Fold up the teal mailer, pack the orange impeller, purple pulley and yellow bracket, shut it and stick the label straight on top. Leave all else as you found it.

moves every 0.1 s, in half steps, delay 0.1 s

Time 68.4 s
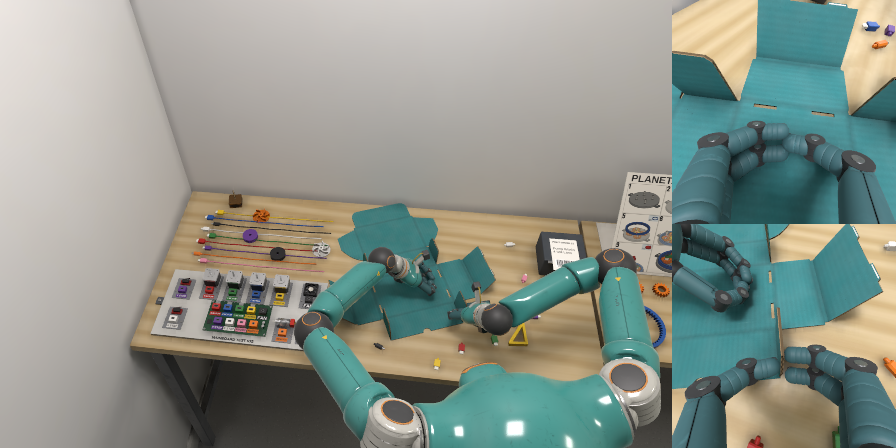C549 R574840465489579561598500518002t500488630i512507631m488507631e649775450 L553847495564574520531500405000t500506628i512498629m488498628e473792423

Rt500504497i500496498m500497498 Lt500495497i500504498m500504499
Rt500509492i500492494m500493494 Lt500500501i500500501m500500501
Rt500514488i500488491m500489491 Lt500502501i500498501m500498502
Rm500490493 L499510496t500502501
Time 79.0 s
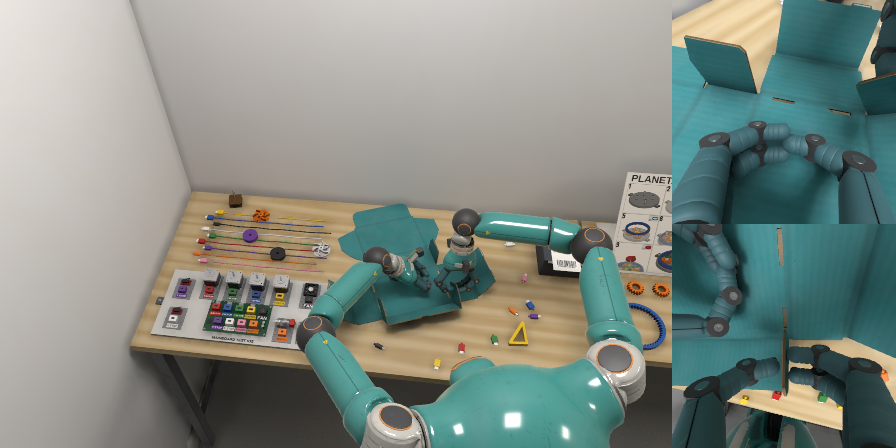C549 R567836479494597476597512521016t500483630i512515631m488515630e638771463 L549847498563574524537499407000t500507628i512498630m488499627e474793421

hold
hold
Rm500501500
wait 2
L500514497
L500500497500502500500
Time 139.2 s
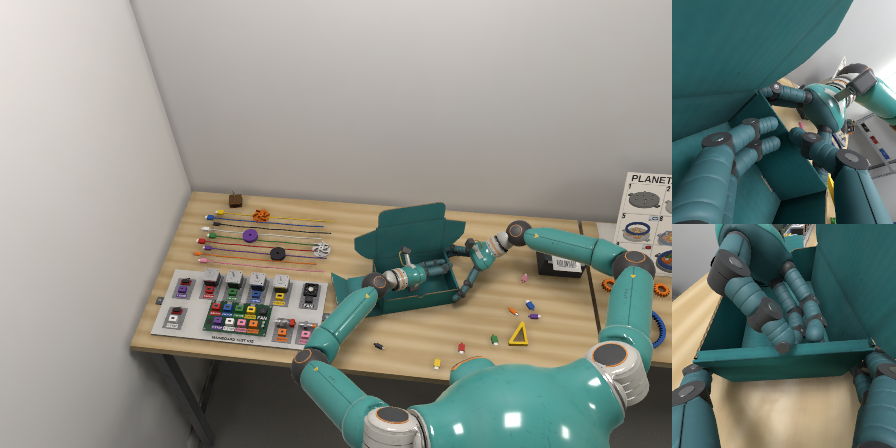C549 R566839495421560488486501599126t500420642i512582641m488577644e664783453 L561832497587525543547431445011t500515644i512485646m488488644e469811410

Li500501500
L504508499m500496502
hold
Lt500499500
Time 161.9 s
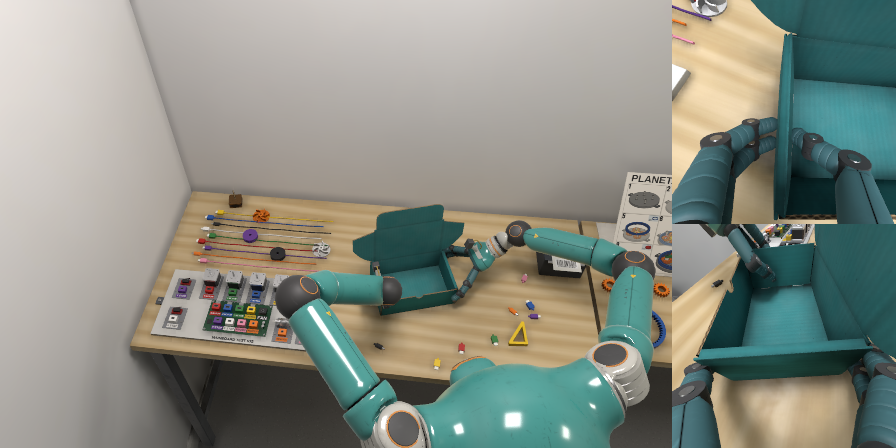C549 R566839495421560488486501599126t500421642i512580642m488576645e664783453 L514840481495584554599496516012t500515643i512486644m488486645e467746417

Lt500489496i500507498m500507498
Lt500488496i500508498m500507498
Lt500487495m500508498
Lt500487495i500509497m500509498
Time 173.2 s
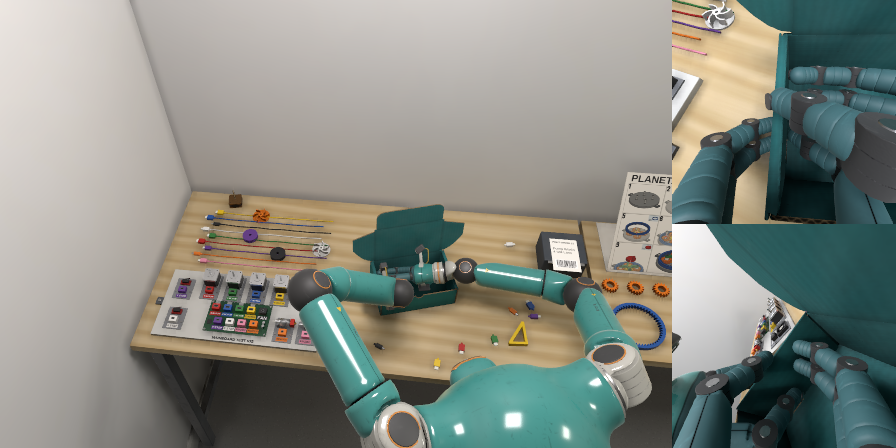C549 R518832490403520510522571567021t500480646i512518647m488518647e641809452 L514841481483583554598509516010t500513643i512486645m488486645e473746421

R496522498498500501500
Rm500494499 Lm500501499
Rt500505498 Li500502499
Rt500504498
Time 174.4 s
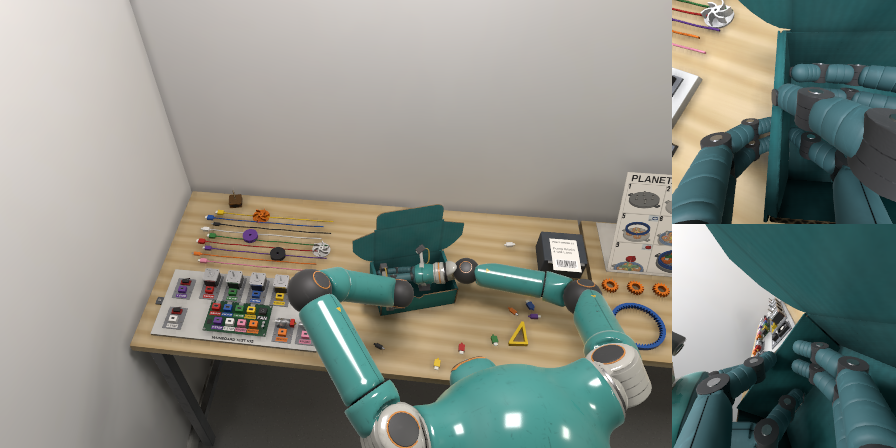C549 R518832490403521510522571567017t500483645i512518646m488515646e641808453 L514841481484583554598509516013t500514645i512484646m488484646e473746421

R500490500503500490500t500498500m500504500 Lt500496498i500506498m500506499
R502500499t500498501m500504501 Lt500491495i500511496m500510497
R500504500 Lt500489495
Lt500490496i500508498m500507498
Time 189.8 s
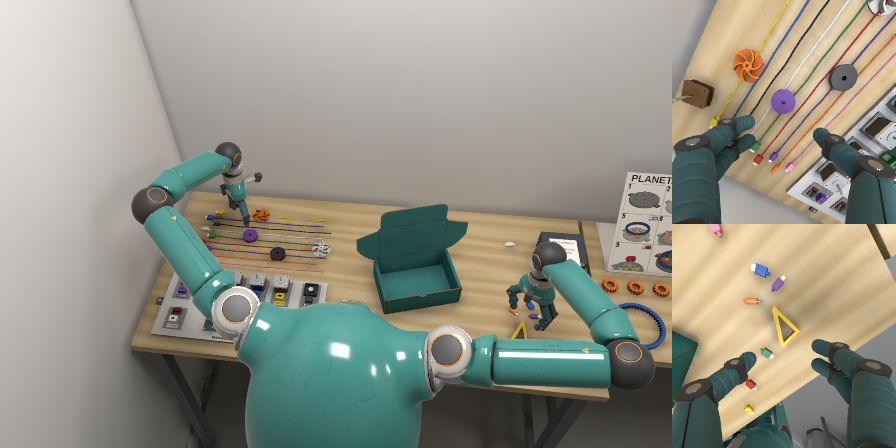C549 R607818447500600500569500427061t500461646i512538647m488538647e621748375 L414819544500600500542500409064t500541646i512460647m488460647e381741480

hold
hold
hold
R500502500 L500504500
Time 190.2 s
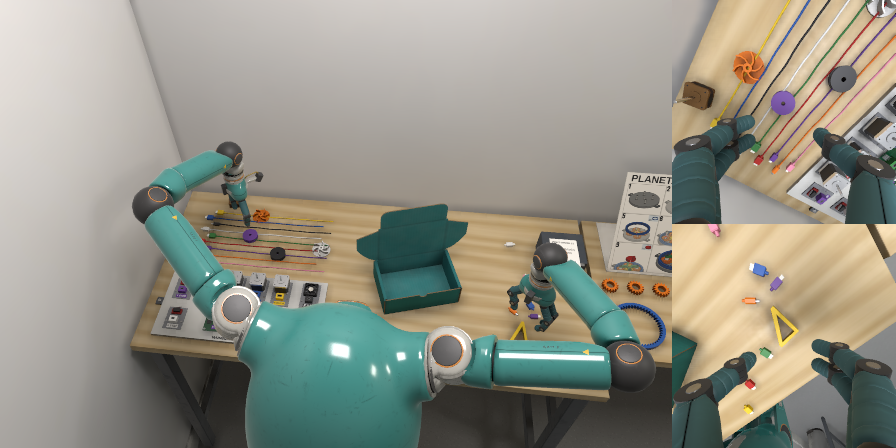C549 R608818447500600500569500427061t500461646i512538647m488538647e621748375 L414819543500600500542500409064t500541646i512460647m488460647e381741480

R500518500 L503520500
R500538497 L504538502
R500554497 L506552501
R502560499 L506560501500502500500
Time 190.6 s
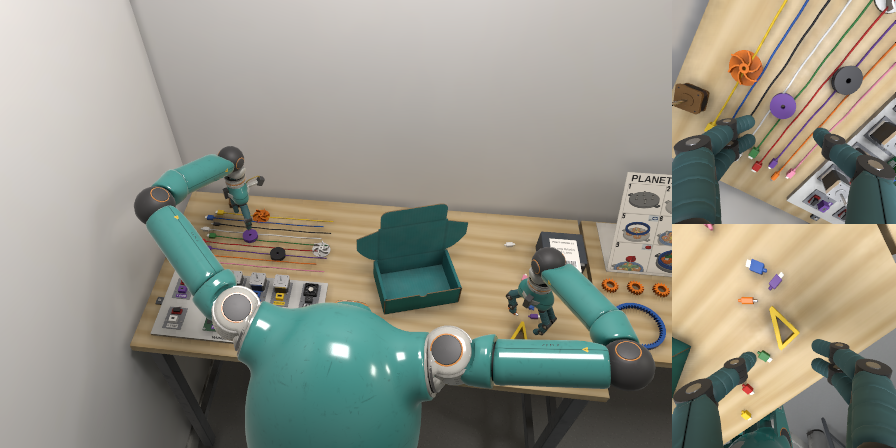C549 R608824447500600500569500427061t500461646i512538647m488538647e621748376 L415824544500600500542500409064t500541646i512460647m488460647e382742481

R502562499 L506566501
R502564499 L504566502
R502560499 L503560500502500499500
R500552500 L502552499e508516511
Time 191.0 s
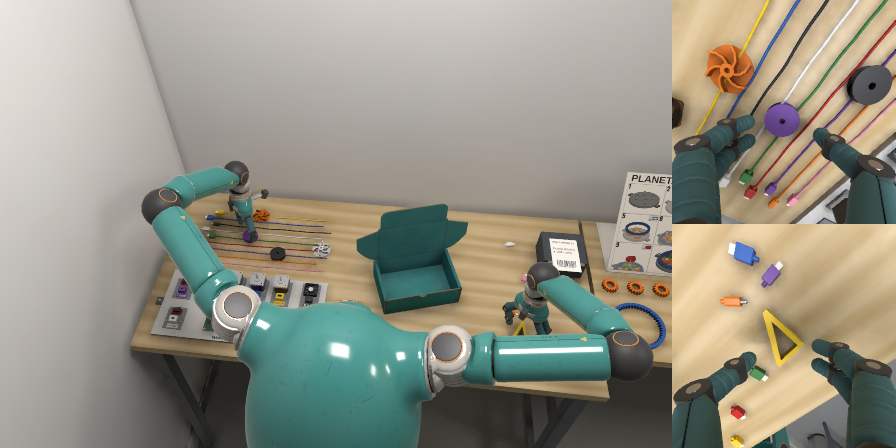C549 R608839447500600500569500427061t500461646i512538647m488538647e623748381 L416840544500600500541500409064t500541646i512460647m488460647e384749485

R499540498 L499540498e509508508
R500526500 L500528500e506512508
R500514500 L500514500e502506503
Li500499500
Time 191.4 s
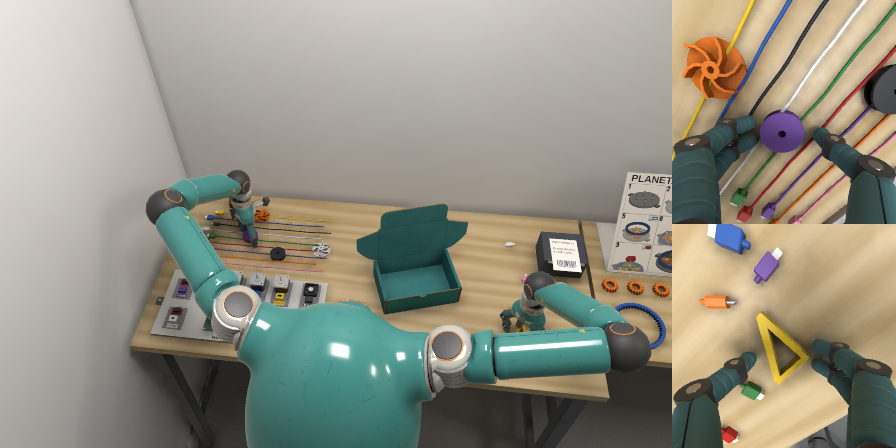C549 R608845446500600500569500427061t500461646i512538647m488538647e623748385 L416845544500600501541501409063t500541646i512461646m488461646e385750486

hold
hold
R500500500 L500504500
R500498500t500504500i500496500m500496500 L500498500t500496500i500504501m500504501
Rt500505500i500495500m500495500 Lt500495500i500505501m500505501
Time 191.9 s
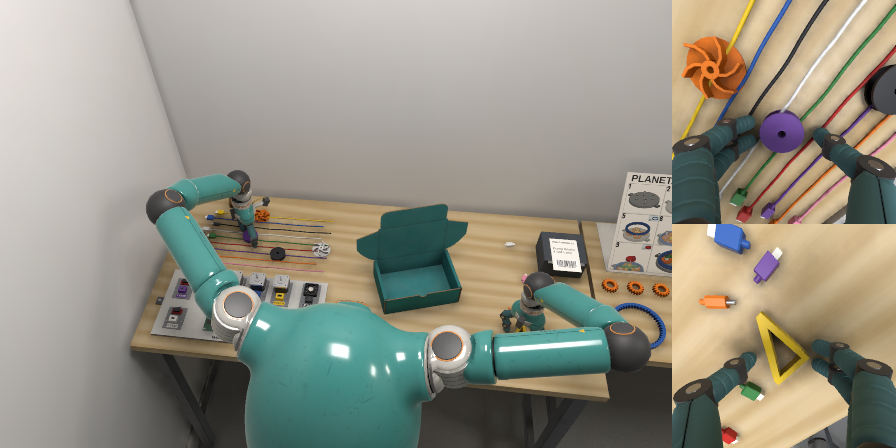C549 R608845446500600500569500427060t500461646i512538647m488538647e623748385 L416845544500600501541501409063t500541646i512461646m488461646e385750487

Rm500495500 L500498500i500505500m500505500
R501498502t500505500i500495500m500495500 Lt500495500i500505500m500505500
Rt500505500i500495500m500495500 Lt500495500i500505500m500505500
Rt500505500i500495500m500495500 Lt500495500i500505500m500505500
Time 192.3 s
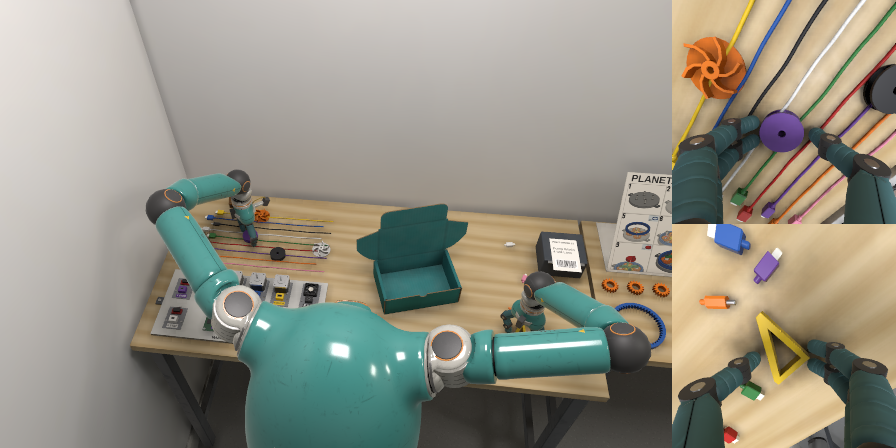C549 R608845446500600500569500427050t500466646i512533647m488533647e623748384 L416845544500600500541500409053t500535646i512466647m488466647e385750486

Rt500505500i500494500m500494500 Lt500495500i500505500m500505500
Rt500505500i500494500m500494500 Lt500495500i500505500m500505500
Rt500505500i500494500m500494500 Lt500495500i500505500m500505500
Rt500505500i500494500m500494500 Lt500499500i500501500m500506500
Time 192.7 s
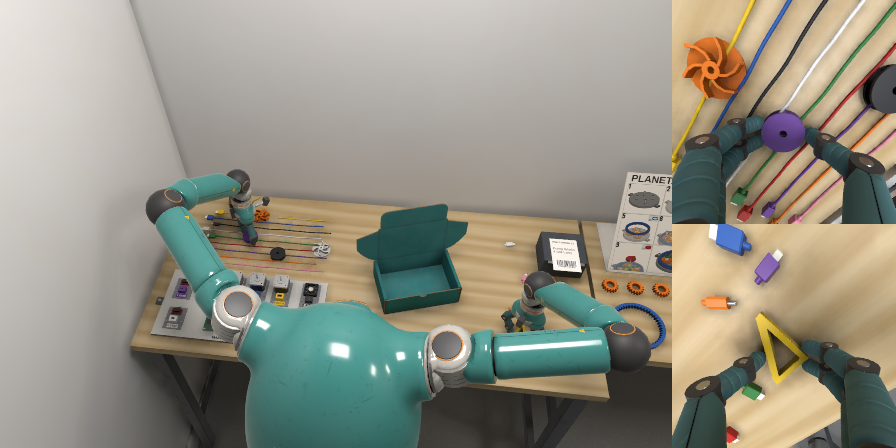C549 R608845447500600500569500427036t500473646i512526647m488526647e623748384 L416845544500600500541500409042t500530646i512471647m488471647e385750486

Rt500501500i500494500m500494500 Lt500496499i500503499m500503499
Rt500503499i500498499m500497499 Lt500491497i500507498m500506498
Rt500509497i500495498m500495498 Lt500485495i500510497m500509497
Rt500515495i500492497m500492497 Lt500485496
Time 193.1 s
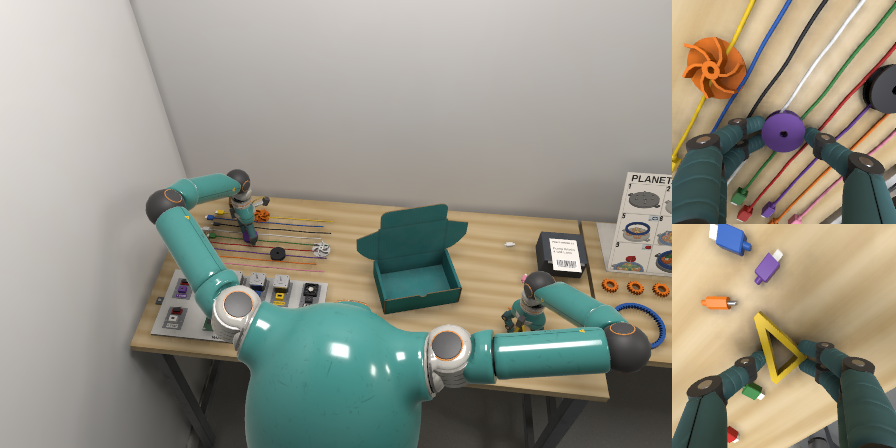C549 R608845447500600500569500427034t500473646i512524647m488524647e623748384 L416845544500600500541500409040t500529645i512472646m488472646e385750486

R500498500t500515495i500491497m500491497 L500498500i500510498m500510498
R499486498t500514496i500490497m500490497 L500486500
R500474500 L500472500
R500462500 L500460500
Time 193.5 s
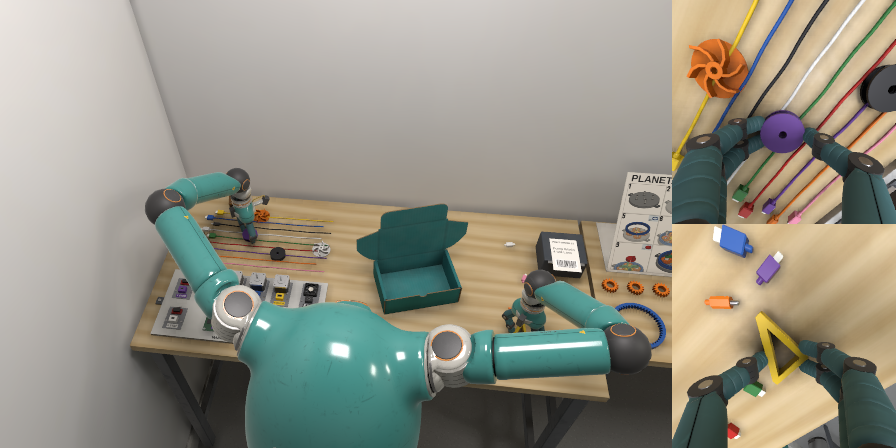C549 R608842447500600500569500427032t500475645i512524647m488524647e623748383 L416842544500600500541500409039t500528645i512472646m488472646e385749486

R499452498 L500452500
R499448498 L499448498
R500450500 L499452498
R500470500 L500470500
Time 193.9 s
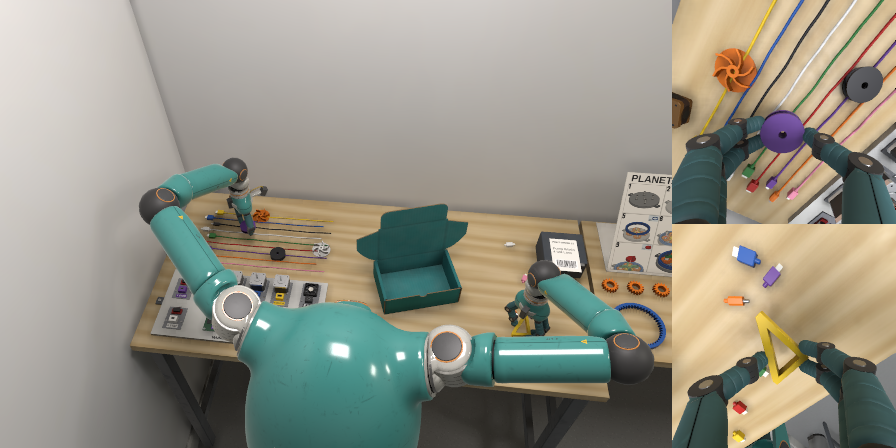C549 R608831446500600500569500427032t500475645i512524647m488524647e622748377 L416831544500600500541500409039t500528645i512472646m488472646e383745483

hold
R500500500
hold
R500496500 L500494500
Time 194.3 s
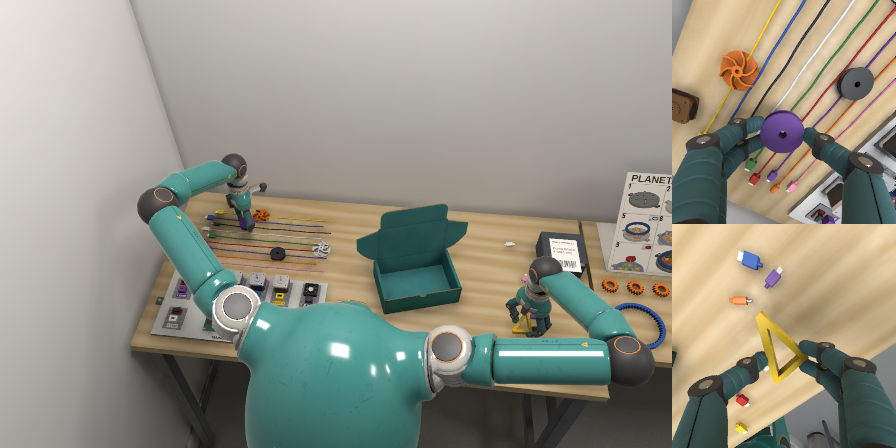C549 R608830446500600500569500427032t500475645i512524647m488524647e622748377 L416830544500600500541500409039t500528645i512472646m488472646e383745483

R500470500 L502466499
R495442504 L506438495500502500500
R473438521 L522436476500508500500
R448450537 L539452455498514501500e492472483
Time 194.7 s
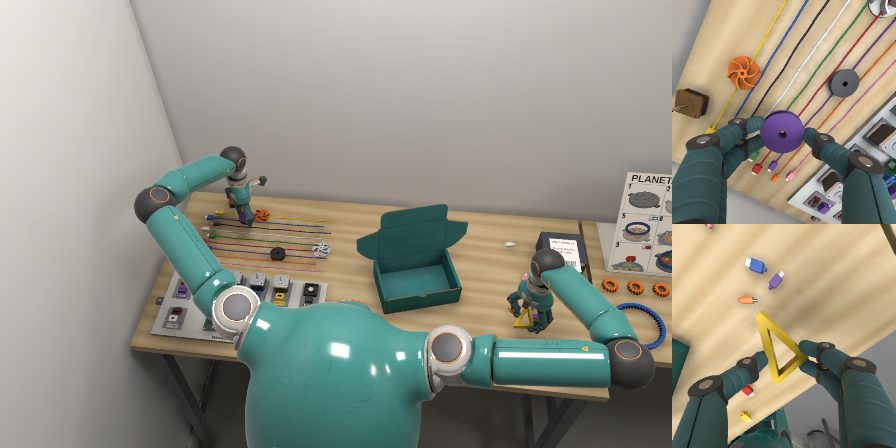C549 R605820448500600500569500427032t500475645i512524647m488524647e621747377 L418819542500600500539500408039t500528645i512472646m488472646e381741480

R426472551499498498500 L553474445498516501500e496476485
R415490560499496498500 L561490439500518500500e497486490
R410500563e492470606 L562498436500520500500e498486494
R409502562500498500500e483470610 L561502434500520500500
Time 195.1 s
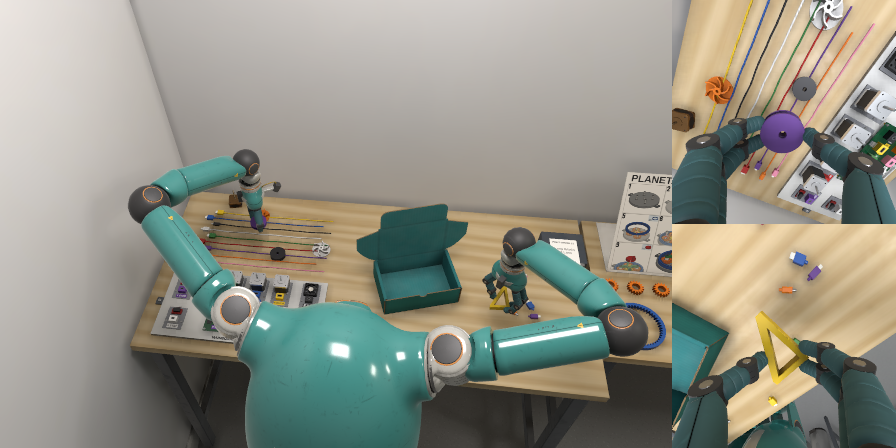C549 R588817460501600499570499429032t500475645i512524647m488524647e621742397 L431816529500600500526500403039t500528645i512472646m488472646e381737477

R409500562501496502500e475474609 L561498434499520498500
R409502562e466478608 L561500434497520500500
R410502560501498502500e458480604 L563500435500520500500
R410502560500498500500e450484603 L563502435500522500500
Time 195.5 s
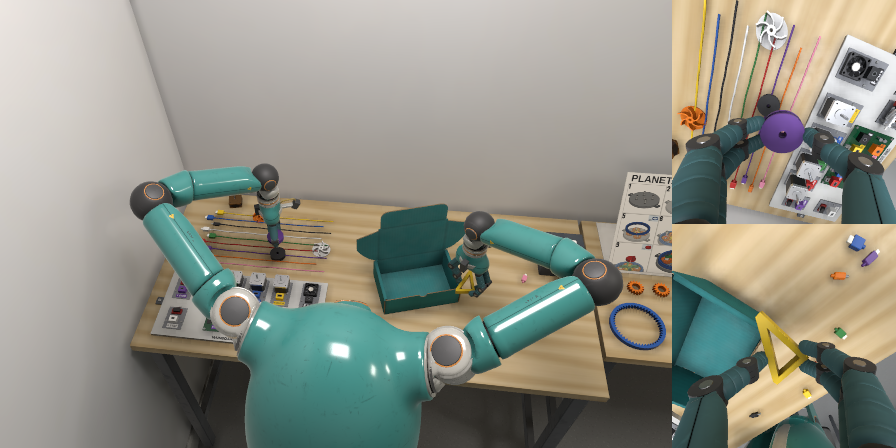C549 R567817474500600499571500430032t500475645i512524647m488524647e614736421 L445816514500600500511500401039t500528645i512472646m488472646e384734478

R409500562500496500500e444486598 L562498436499520498500
R410502560 L562498436499520498500
R418520557503498500500 L562498436499520498500
R429546549 L562500436498520501500
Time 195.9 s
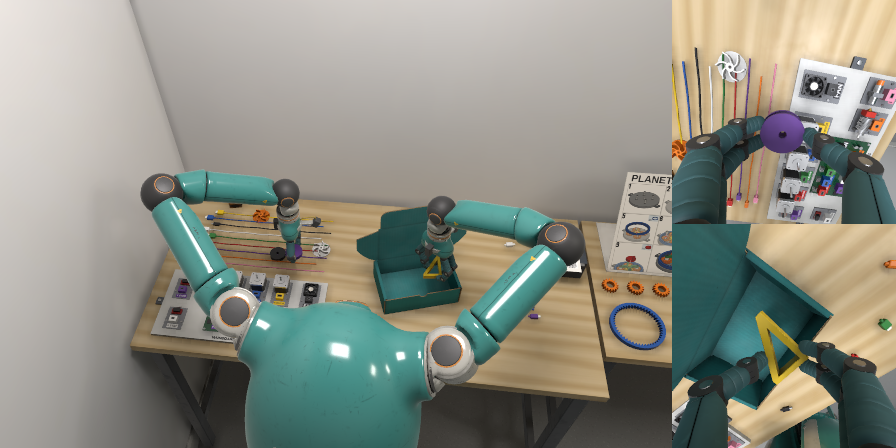C549 R548819487500600499573499432032t500475645i512524647m488524647e601735442 L459816500500600500495500400039t500528645i512472646m488472646e391731482

R459572529501498502500 L562500436500520500500e556478521
R486588511 L563500435499520498500
R500586500 L562498433499520498500
R502574499 L561500434499520498500
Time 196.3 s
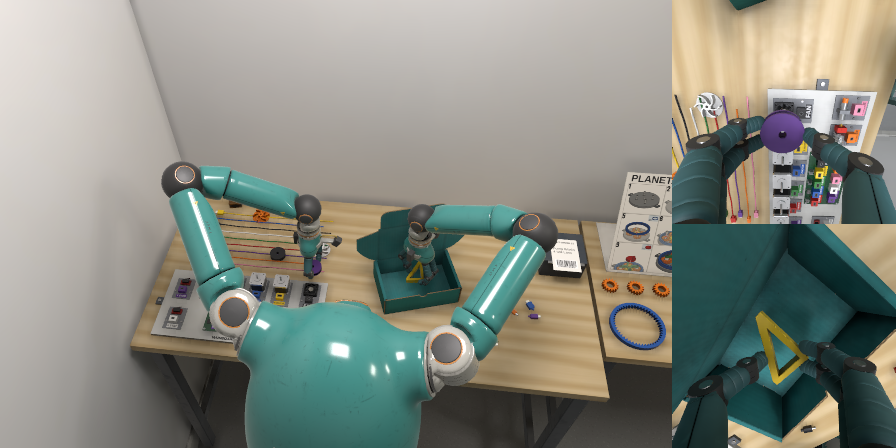C549 R542836491500600499573499432032t500475645i512524647m488524647e595744452 L473815486500600500479500402039t500528645i512472646m488472646e404727487

R500552500 L557500439500518500500
R502536499t500510498i500492498m500492498 L552500446498516501500e568482511
R502518499t500503499i500497499m500497499 L532500466497510500500
Rt500499500i500501500m500501500 L510500490499504498500
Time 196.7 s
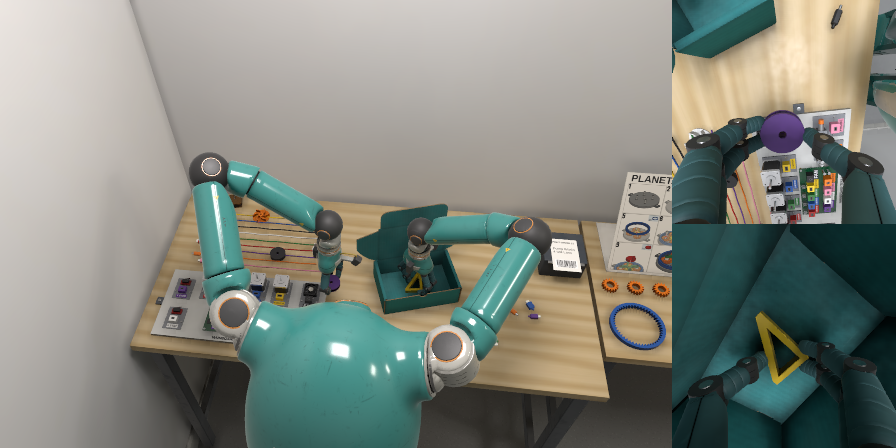C549 R542844491500600500573500432033t500474645i512524647m488524647e595749454 L483815475499600500468500405039t500528645i512472646m488472646e418724489

Rt500498500i500502500m500502500
Rt500497500i500504500m500504500
Rt500497500
Ri500503500m500503500
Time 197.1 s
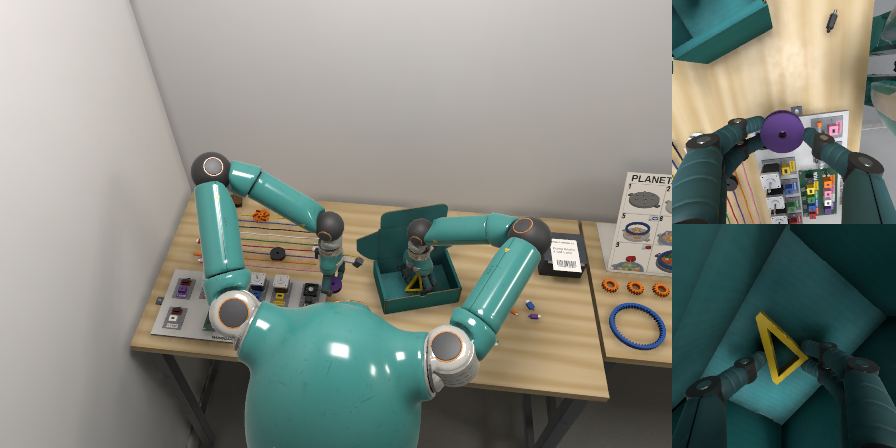C549 R542844491500600500573500432038t500472645i512527647m488527647e595749454 L483815475500600500468500405039t500528645i512472646m488472646e418725489

Ri500502500m500502500
L500500500
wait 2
R500464500e497472492 L527502509
R500426500 L554502519
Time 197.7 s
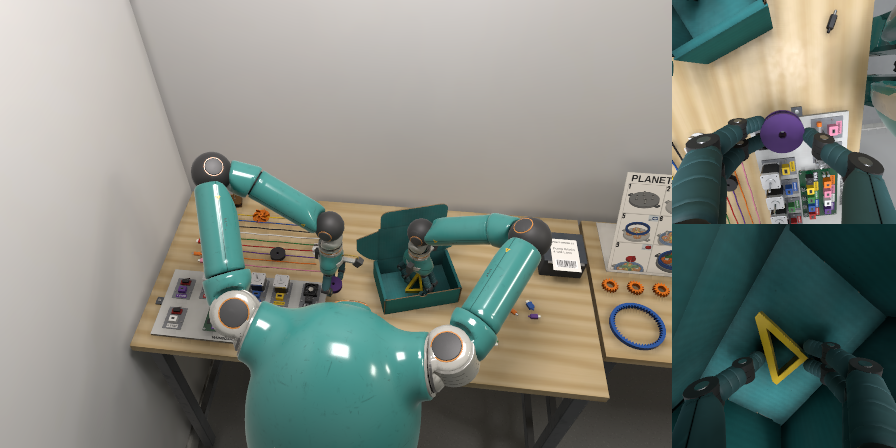C549 R542844491500600500573500432042t500470645i512529647m488529647e595747453 L484816475500600500468500405039t500528645i512472646m488472646e420725490

R503402500 L572502523500498500500
R510398500t500501500i500499500m500499500 L582506526
R536408498 L590506530e579514508
R566430495 L593506530500498500500e582516503
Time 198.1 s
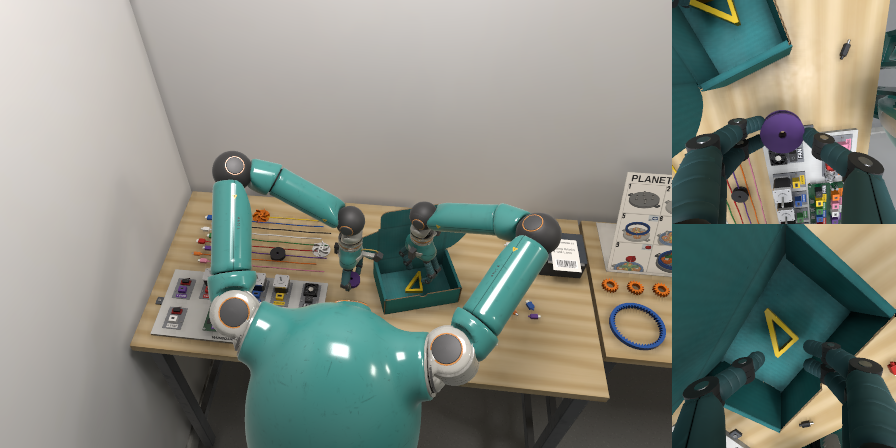C549 R544822491500600500574500432042t500470645i512529647m488529647e599737445 L500816481500600500469500405039t500528645i512472646m488472646e436728493

R592460493 L596506530e583522500
R605480493 L593512530
R610496492 L574540524
R609494495 L552564516500498497500
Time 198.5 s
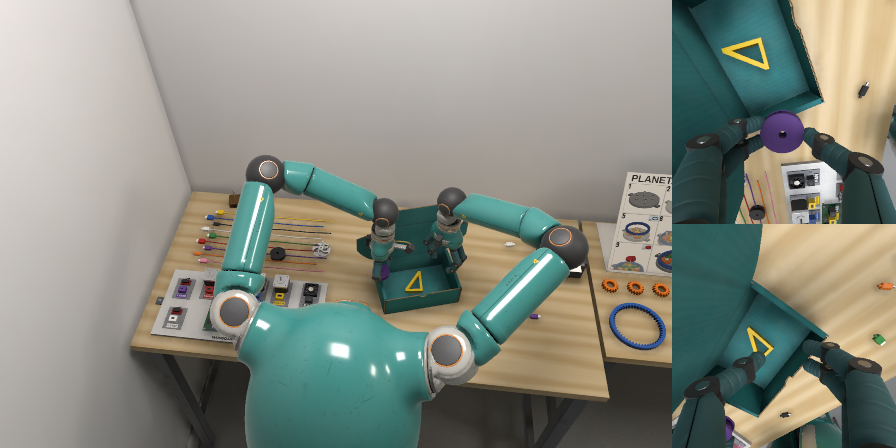C549 R565815489500600500573500432041t500471645i512528647m488528647e610737431 L520819487499600499470499405039t500528645i512472646m488472646e453735493

R610496492e532506443 L526578508
R610496492 L507582502
R608494494 L500572500
R607494492 L500558500e516526501
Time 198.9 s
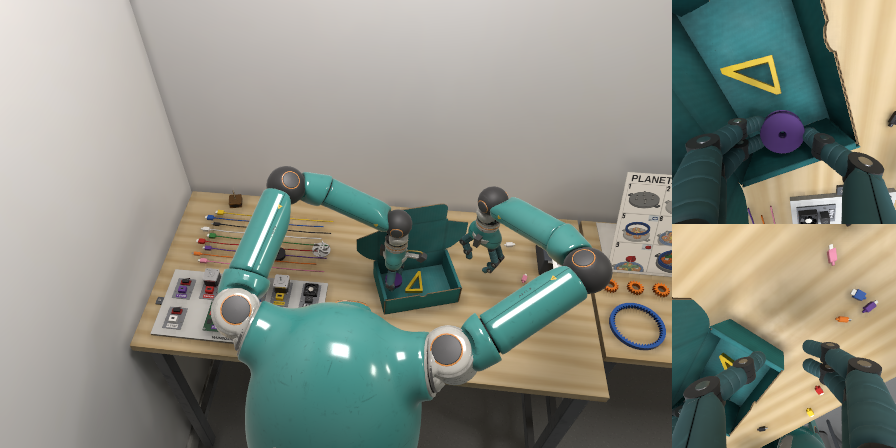C549 R586814488500600500574500432040t500471645i512528647m488528647e615738421 L525834489500600499471499404039t500528645i512472646m488472646e459744495

R592496493 L500544500
R571498494 L499532498t500490498i500508498m500508498
R539500498 L499518498t500497499i500503499m500503499
R511498502500500500500 Lt500501500i500499500m500499500
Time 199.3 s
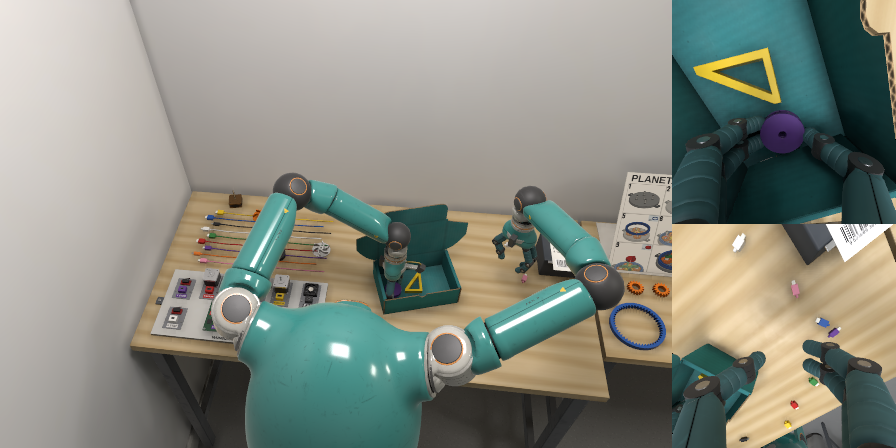C549 R607813486500600500573500432040t500471645i512528647m488528647e618741414 L525844489500600500471500404039t500529645i512472646m488473646e461749495

Lt500502500i500497501m500497501
Lt500502500i500496501m500495501
Lt500503500i500494501m500494501
R500500500 Lt500506500i500491501m500490501
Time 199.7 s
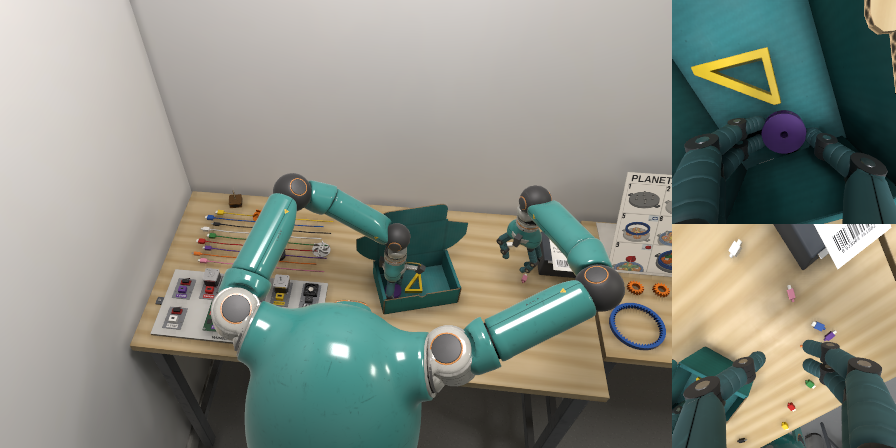C549 R608813486500600500574500432040t500471645i512528647m488528647e618741414 L525844489500600500471500404043t500532645i512471646m488472646e461749495

L498504501t500507500i500490501m500489501
Lt500506500i500489501m500489501
Lt500505500i500490501m500490501
Li500491501m500491501
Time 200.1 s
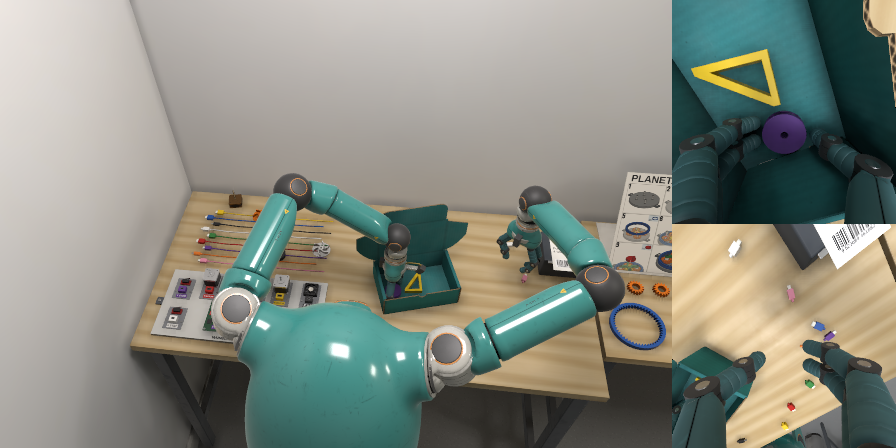C549 R608813486500600500574500432040t500471645i512528647m488528647e618741414 L526844489500600500471500404056t500538646i512465646m488465646e461749495

Li500492500
hold
Lt500498499i500501500m500500501
Lt500492499i500509500m500506500
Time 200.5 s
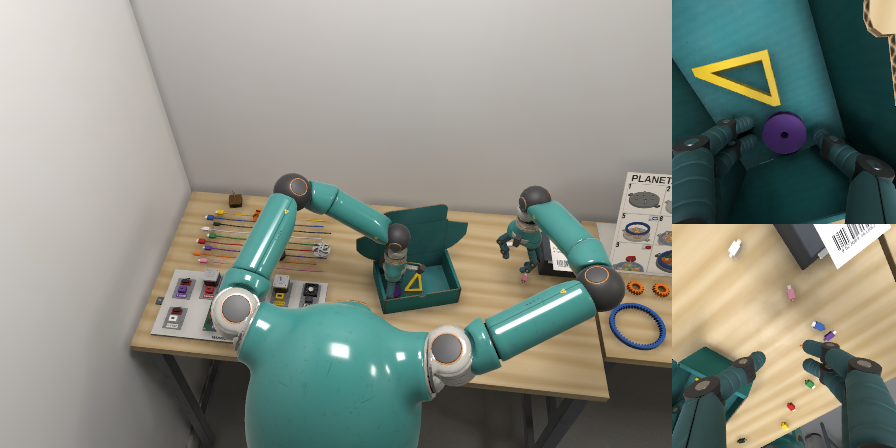C549 R608813486500600500574500432040t500471645i512528647m488528647e618741414 L526844489500600500471501404061t500539645i512460646m488463646e461749495

L496498501t500487498i500514499m500510499
L496468501t500487498i500513499m500511499
L498430501t500493499i500506499m500506499
L498402501500500500500t500509502i500493501m500493501
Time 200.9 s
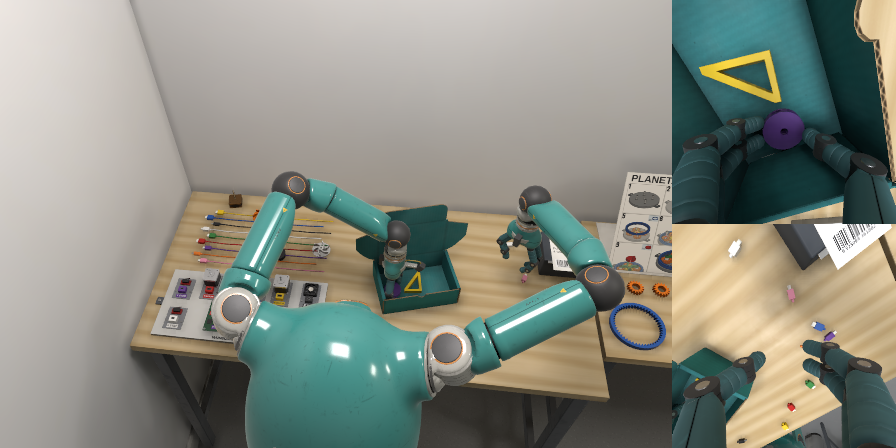C549 R608812486500600500574500432040t500471645i512528647m488528647e618741414 L525837489500600500471500404036t500526643i512473646m488473646e459745495

L490398497500494500500t500509502i500494501m500493501
L469412489498478501500t500515501i500486501m500486501e460436487
L444434482500460503500t500512500i500488500m500488500
L428462477501450502500t500510500
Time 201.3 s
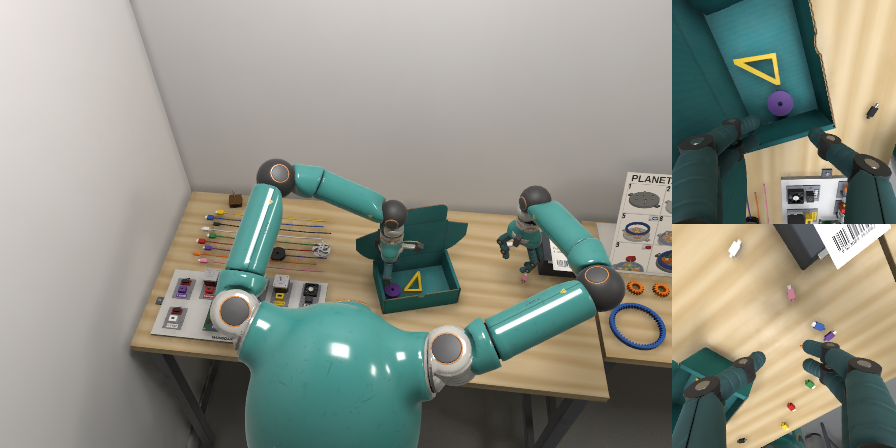C549 R608813486500600500574500432040t500471645i512528647m488528647e618741414 L519818487500600500487500401062t500540645i512461647m488461647e450731492

L421486475500444500500
L421498475498442501500
L421500475498442501500e441464485
L419500476501442502500e443464481
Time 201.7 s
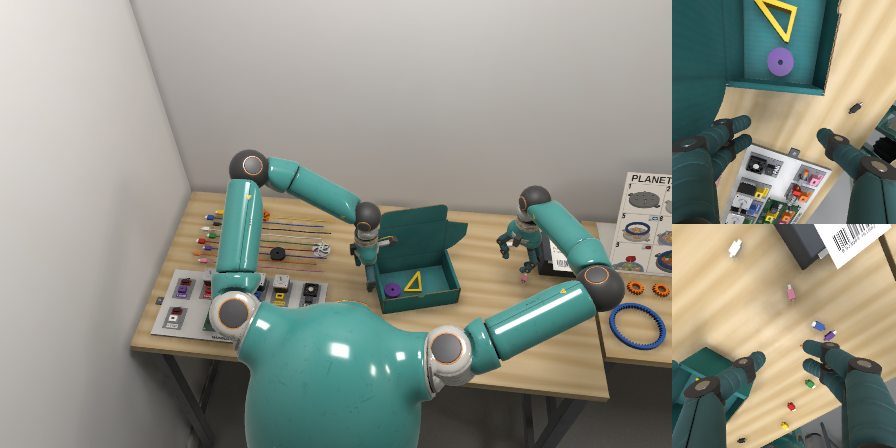C549 R608813486500600500574500432040t500471645i512528647m488528647e618741414 L501816481501600500529500404072t500545645i512456646m488456646e436722489

L419500479501442502500e440468480
Re500496503 L419502489498444501500e436478481
L419502506498444501500
L422504536498448501500
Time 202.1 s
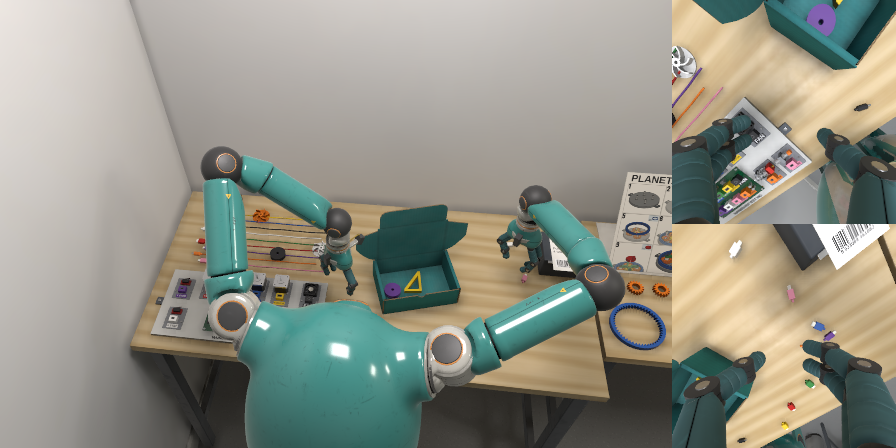C549 R608813486500600500574500432040t500471645i512528647m488528647e618741414 L483817479500600500567500426072t500545645i512456646m488456646e421717485

R498498501500500500500 L428500567501456502500
L434504585501462502500
R500500500 L440506593500466500500e444520492
L443504593500468500500
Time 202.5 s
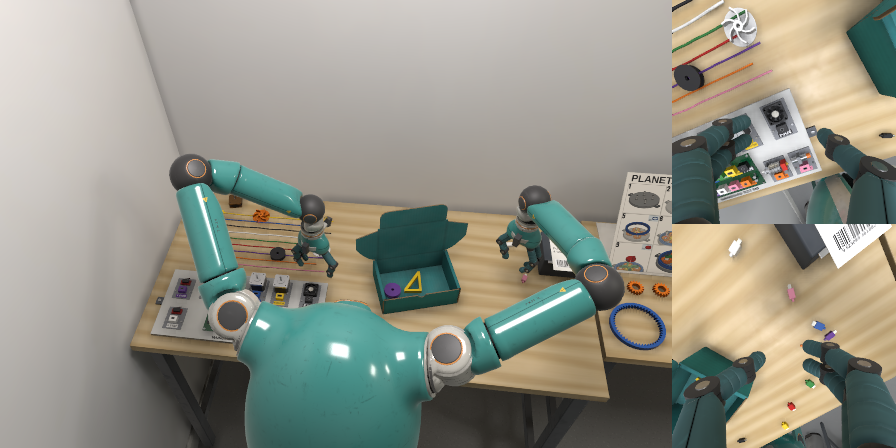C549 R608813486500600500574500432040t500471645i512528647m488528647e618741414 L468817496501600500586499449072t500545645i512456646m488456646e405721483

L444502592501470502500
L444502595501470502500
L443506593501468502500e466534505
L443504593501468502500
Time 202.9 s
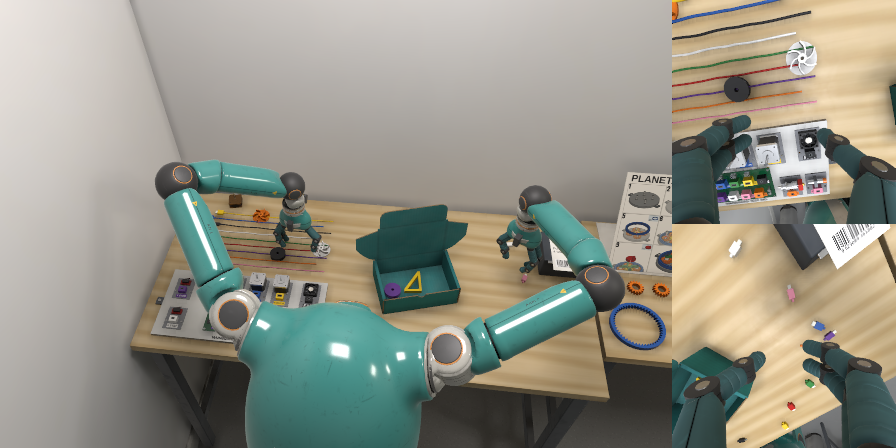C549 R608812486500600500574500432040t500471645i512528647m488528647e618741414 L455818516500600500596500471072t500545645i512456646m488456646e397728483

L443504593500468500500
L444506595500468500500
L444504595501468502500
L444504595501470502500
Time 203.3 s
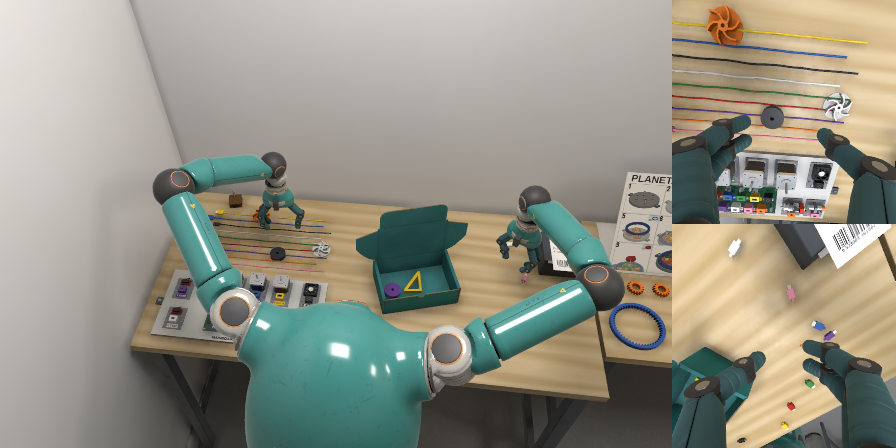C549 R608813486500600500574500432040t500471645i512528647m488528647e618741414 L442819537500600499600500496072t500545645i512456646m488456646e395734486

L444504592501470502500
L443506591503468500500
L446504588502470499500
L452504582500472500500
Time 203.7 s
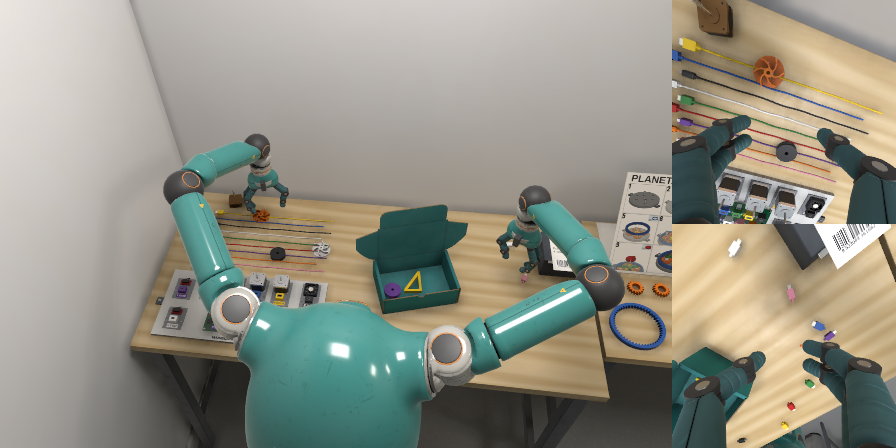C549 R608813486500600500574500432040t500471645i512528647m488528647e618741414 L431820554500600500599500516072t500545645i512456646m488456646e398739490

L459504571501476502500
L474502542503486500500
L491500514
hold
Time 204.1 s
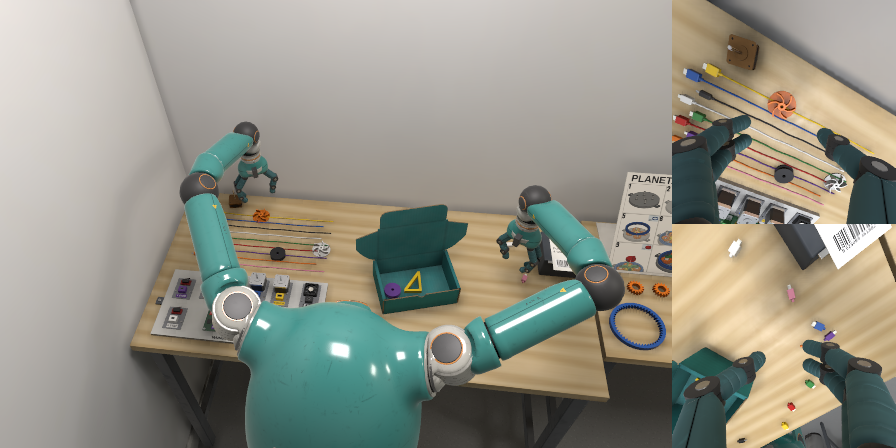C549 R608813486500600500574500432040t500471645i512528647m488528647e618741414 L424820566500600500596500529072t500545645i512456646m488456646e405747496

hold
L500518497e502500503
L502536496
L502550493
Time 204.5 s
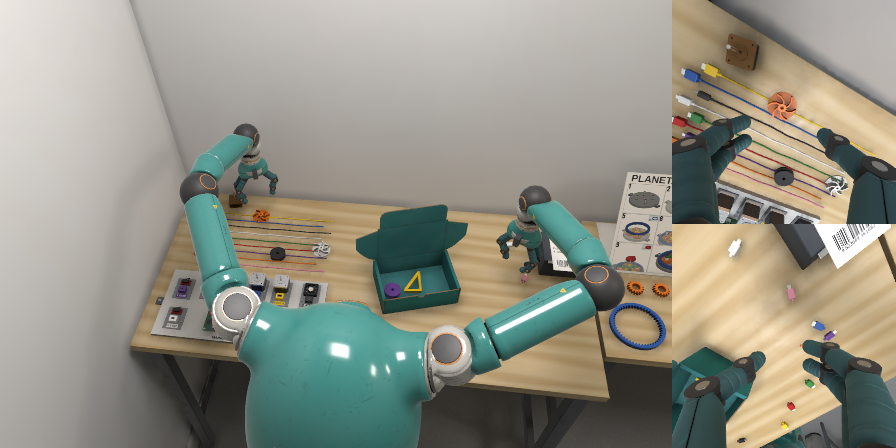C549 R608813486500600500574500432040t500471645i512528647m488528647e618741414 L424824566500600500596500529072t500545645i512456646m488456646e405747496

L502556493
L501560494
L502562496
L503556498
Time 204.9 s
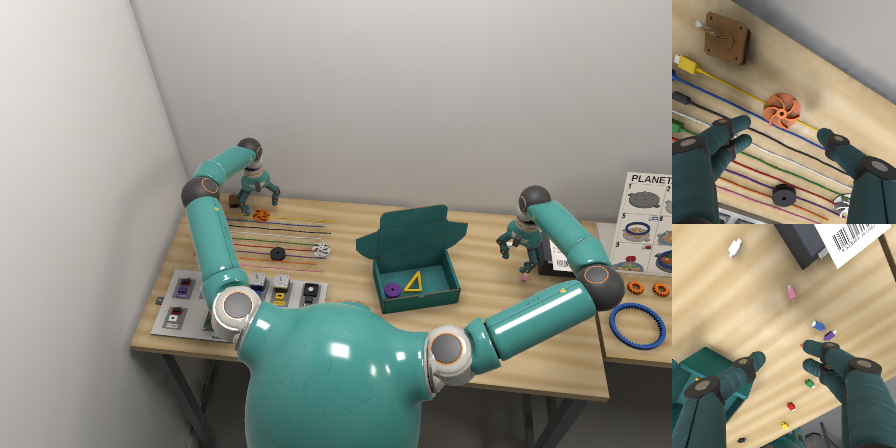C549 R608813486500600500574500432040t500471645i512528647m488528647e618741414 L424837565500600500596500529072t500545645i512456646m488456646e405753497

L502548499
L500536500
L499526498
L500514500
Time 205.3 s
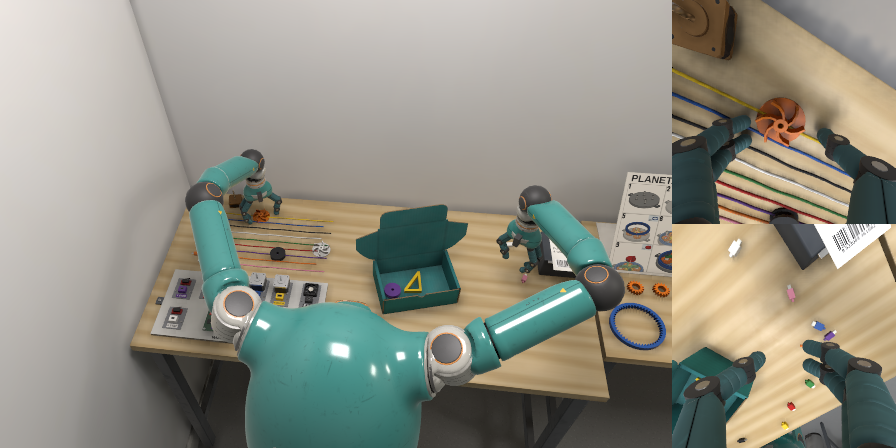C549 R608812486500600500574500432040t500471645i512528647m488528647e618741414 L424845564500600500596500529072t500545645i512456646m488456646e406757498

hold
hold
Li500500501
hold
L497502502
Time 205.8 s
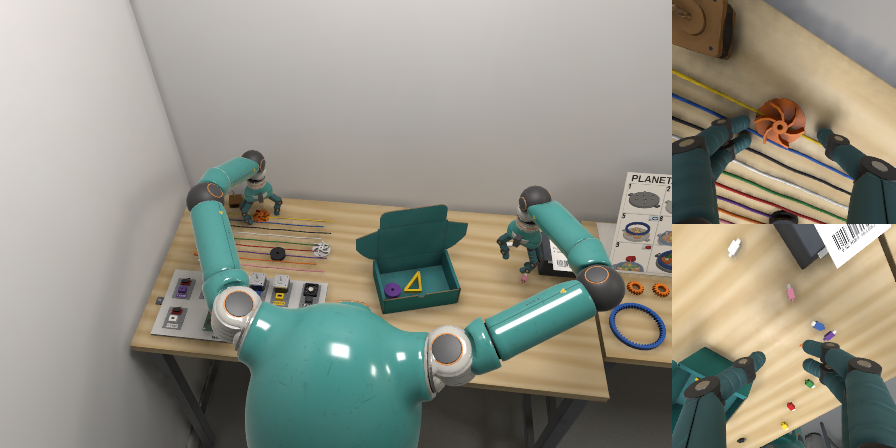C549 R608813486500600500574500432040t500471645i512528647m488528647e618741414 L424845564499600500596501529073t500545645i512456646m488456646e406758498

L495496506
L493496510
L494496509
L496498505
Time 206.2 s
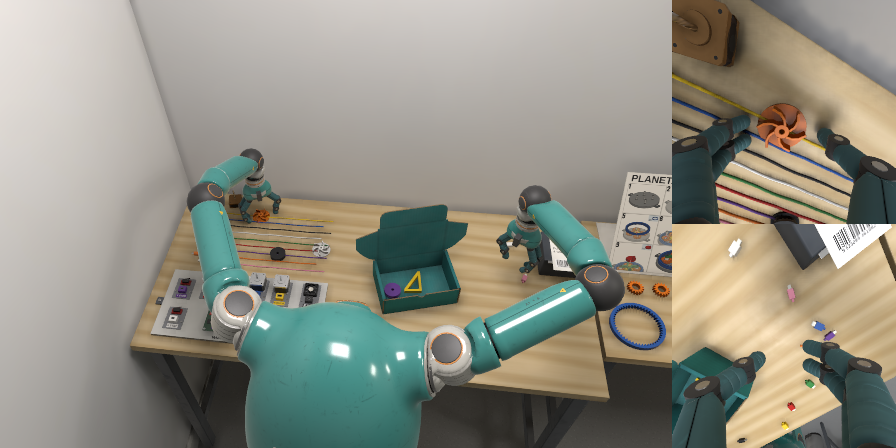C549 R608813486500600500574500432040t500471645i512528647m488528647e618741414 L423844566500600500596500529073t500546645i512455647m488456646e406758499

hold
L500500500
Lt500496500i500504500m500504500
Lt500495500m500505500
Lt500495500i500504499m500505500
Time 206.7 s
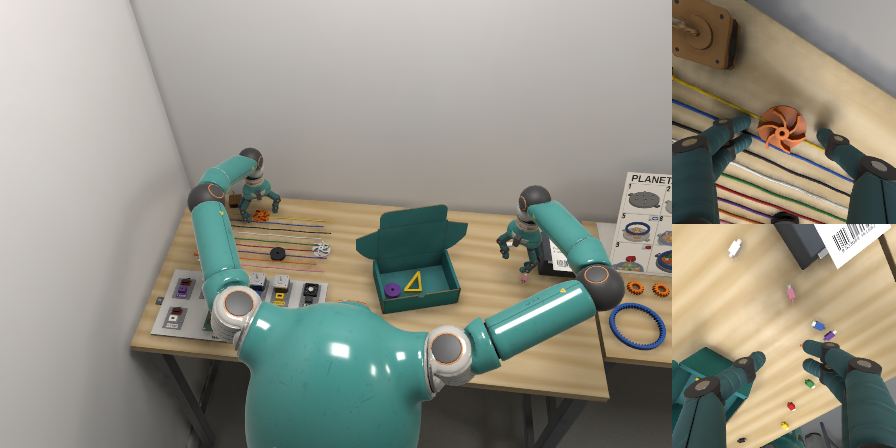C549 R608812486500600500574500432040t500471645i512528647m488528647e618741414 L423844566500600500596500529068t500543645i512458647m488458646e406759499

Lt500495500i500505500m500505500
Lt500495500i500505500m500505500
Lt500495500i500505500m500505500
Lt500495500i500505500m500505500
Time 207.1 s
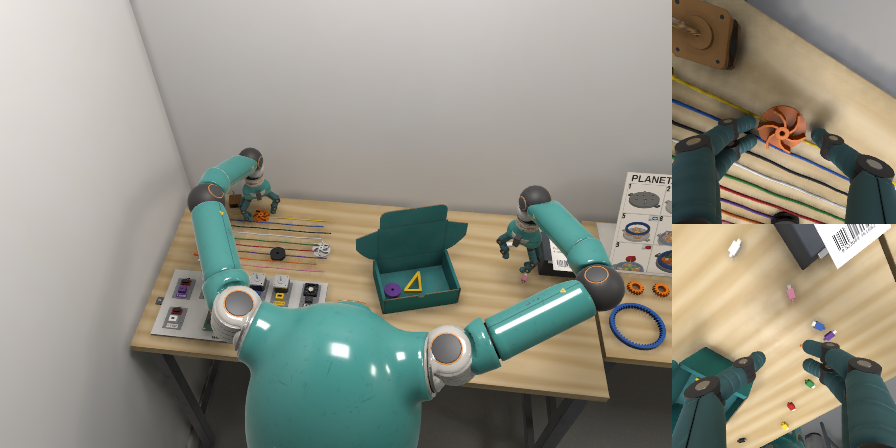C549 R608813486500600500574500432040t500471645i512528647m488528647e618741414 L423844566500600500596500529058t500538645i512462647m488463646e406759499

Lt500495500i500505500m500505500
Lt500495500i500505500m500505500
Lt500495500i500505500m500505500
Lt500495500i500505500m500505500
